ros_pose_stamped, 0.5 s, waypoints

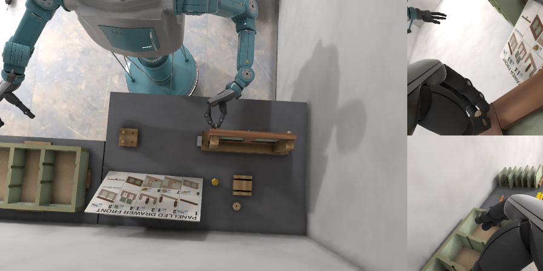R 486 -339 1165, 78 29 -55, 26 -96 -13, 96, tips 15 -12 123, 21 106 124, 4 106 125. L 444 339 1031, 100 0 7, 1 98 -18, 5, tips 15 -36 124, 24 -54 125, 6 -58 125. Base. Camera 637 298 2244, -12 0 -99, -5 100 0
right_pose: {position: {x: 0.4858, y: -0.3395, z: 1.1652}, orientation: {x: -0.875, y: -0.088, z: -0.460, w: 0.120}}
right_gripper: {position: 0.0960}
right_thumb: {thumb_x: 0.0150, thumb_y: -0.0120, thumb_z: 0.1231}
right_index: {index_x: 0.0212, index_y: 0.1056, index_z: 0.1242}
right_middle: {middle_x: 0.0040, middle_y: 0.1063, middle_z: 0.1253}
left_pose: {position: {x: 0.4442, y: 0.3390, z: 1.0312}, orientation: {x: -0.064, y: 0.679, z: -0.065, w: 0.728}}
left_gripper: {position: 0.0046}
left_thumb: {thumb_x: 0.0155, thumb_y: -0.0363, thumb_z: 0.1237}
left_index: {index_x: 0.0243, index_y: -0.0541, index_z: 0.1251}
left_middle: {middle_x: 0.0062, middle_y: -0.0577, middle_z: 0.1249}
base: {forward: 0.0000, left: 0.0000, turn_left: 0.000}

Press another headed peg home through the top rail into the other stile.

right_pose: {position: {x: 0.4862, y: -0.3394, z: 1.1650}, orientation: {x: -0.875, y: -0.088, z: -0.460, w: 0.120}}
left_pose: {position: {x: 0.4543, y: 0.3390, z: 1.0313}, orientation: {x: -0.064, y: 0.680, z: -0.064, w: 0.728}}
left_gripper: {position: 0.0000}
left_thumb: {thumb_x: 0.0163, thumb_y: -0.0455, thumb_z: 0.1209}
left_index: {index_x: 0.0233, index_y: -0.0500, index_z: 0.1241}
left_middle: {middle_x: 0.0060, middle_y: -0.0534, middle_z: 0.1229}
